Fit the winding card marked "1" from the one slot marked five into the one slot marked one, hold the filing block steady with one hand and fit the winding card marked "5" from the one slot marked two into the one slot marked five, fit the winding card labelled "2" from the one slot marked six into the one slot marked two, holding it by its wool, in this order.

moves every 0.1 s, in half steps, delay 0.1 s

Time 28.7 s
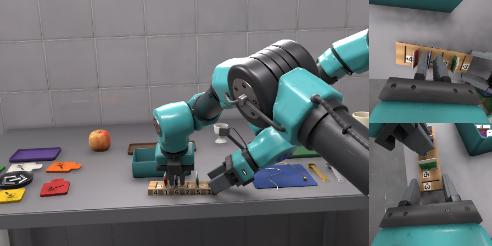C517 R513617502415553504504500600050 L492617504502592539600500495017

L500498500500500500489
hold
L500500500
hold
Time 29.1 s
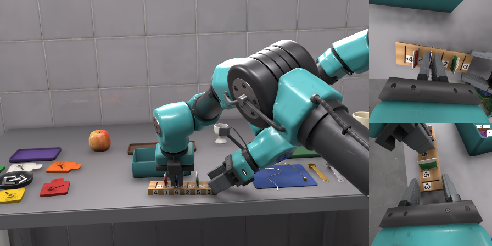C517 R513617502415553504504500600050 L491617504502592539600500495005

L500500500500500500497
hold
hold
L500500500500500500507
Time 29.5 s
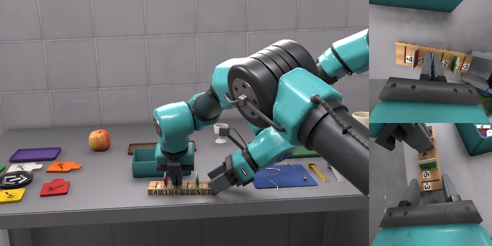C517 R513617502415553504504500600050 L491617504502592539600500495004

hold
hold
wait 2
L500492500
L501482498
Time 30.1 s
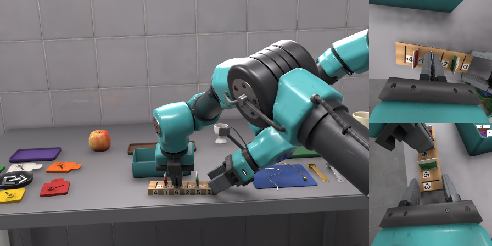C517 R513617502415553504504500600050 L491617504502592539600500495004

L507474500
L516474499
L526484499
L530498499
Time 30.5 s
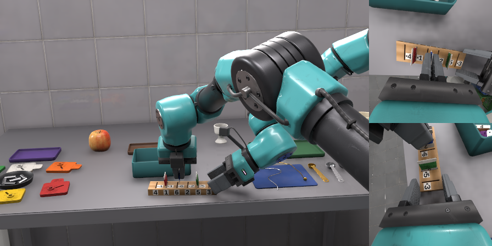C517 R513617502415553504504500600050 L494611504502592539600500495004

L524510500
L514514498
L506512499
L503508500
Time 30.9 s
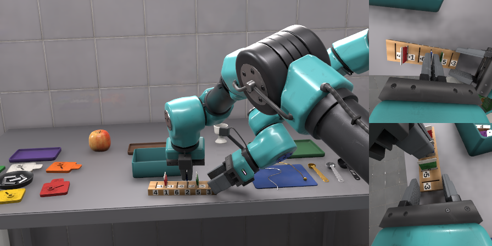C517 R513617502415553504504500600050 L498614503502592539600500495004

hold
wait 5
L499502502
hold
hold
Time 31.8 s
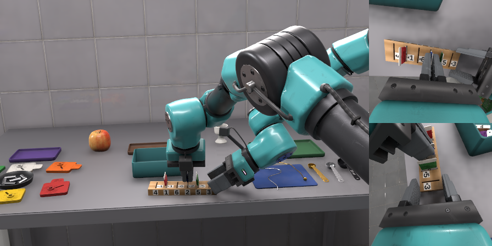C517 R513617502415553504504500600050 L498614504502592539600500495004

hold
L500502500
L500506500
L500510500
L500512500
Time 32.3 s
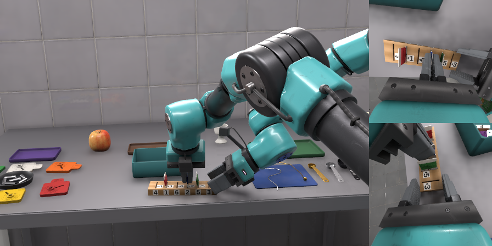C517 R513617502415553504504500600050 L498615504502592539600500495004

L500508500
hold
hold
R500500500500500500524 L500500500500500500513
hold
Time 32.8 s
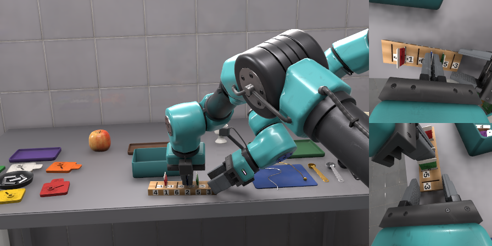C517 R513617502415553504504500600050 L498617504502592539600500495004

hold
hold
hold
hold
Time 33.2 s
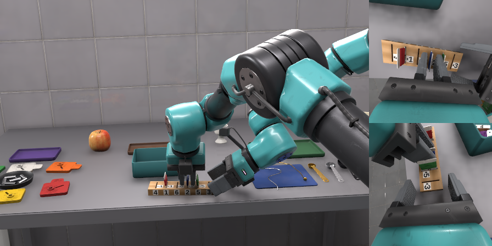C517 R513617502415553504504500600073 L498617504502592539600500495017

R503498500 L498498499
R510492500 L498486499
R521484498 L501470498
R540468497 L501450498
R555454493 L497436498
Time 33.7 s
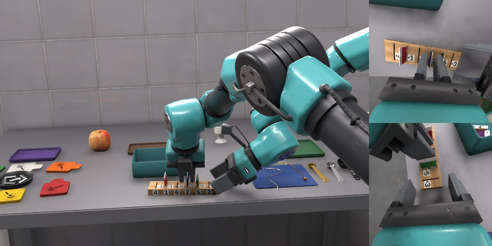C517 R514616502415553504504500600074 L498615503502592539600500495017

R562442486 L491430489
R566438481 L484430478500500500516
R561440480 L473428468
R553448482 L468434462500500500528
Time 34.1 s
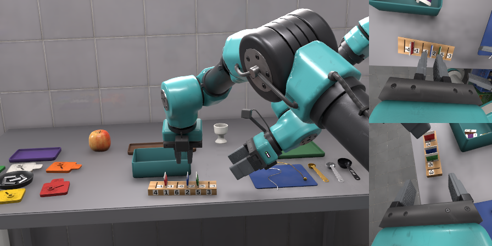C517 R528603499415553504505500600074 L496598501502592539600500495022

R541460485 L472448467
R526476492 L484468478
R511490495 L491486491
hold
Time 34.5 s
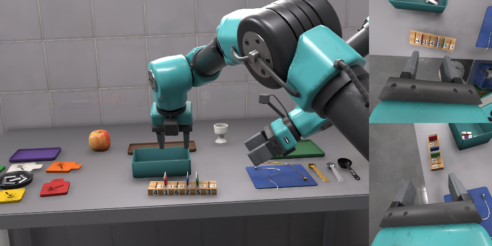C517 R537595496415553504505500600074 L491587494502592539600500495050

L500502500
hold
hold
hold
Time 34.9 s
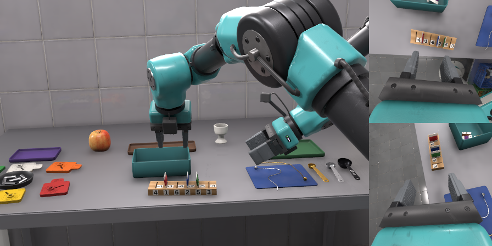C517 R538594496415553504504500600074 L490587494502592539600500495050

hold
hold
hold
hold
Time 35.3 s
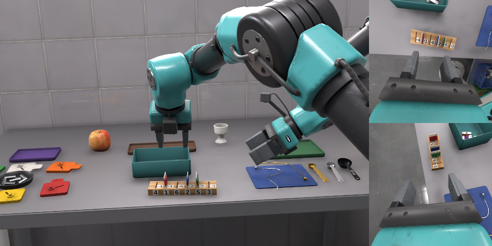C517 R538594496415553504504500600074 L490587494502592539600500495050

hold
hold
hold
hold
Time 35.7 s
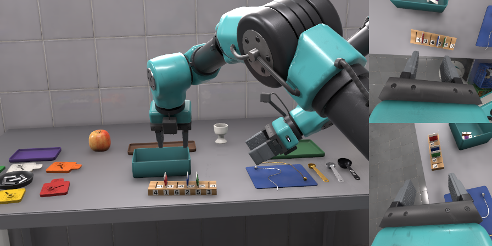C517 R538594496415553504504500600074 L490587494502592539600500495050

done
